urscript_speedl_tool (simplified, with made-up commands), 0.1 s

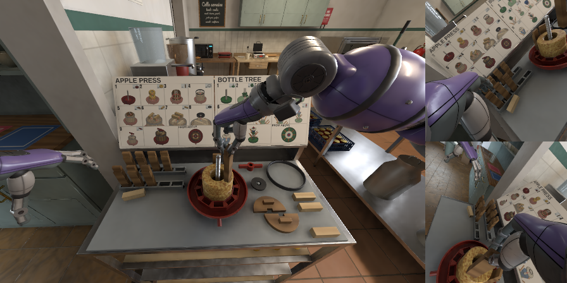R 39 239 278, 0 100 1, -87 0 49, 5, tips 15 38 125, 24 57 126, 6 58 125, -10 42 56. L -339 288 190, 0 100 0, -30 0 -95, 96, tips 15 24 116, 21 -118 116, 4 -118 118, -13 -119 114. Base. Head -12 38. Camera 518, 0 61 79, 100 0 0

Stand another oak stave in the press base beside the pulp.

right: speedl(in_tool([-0.115, -0.114, 0.104, 0.01, 0.00, -1.35]), a=5)
right: rq_move(255)
right: set_thumb([0.000, 0.000, 0.000])
right: set_index([0.000, 0.000, 0.000])
right: set_middle([0.000, 0.000, 0.000])
right: set_ring([0.000, 0.000, 0.000])
left: speedl(in_tool([0.000, 0.000, 0.000, 0.00, 0.00, 0.00]), a=5)
left: rq_move(0)
left: set_thumb([0.000, 0.000, 0.000])
left: set_index([0.000, 0.000, 0.000])
left: set_middle([0.000, 0.000, 0.000])
left: set_ring([0.000, 0.000, 0.000])
set_base([0.000, 0.000, 0.00])
set_head([0.00, 0.00])
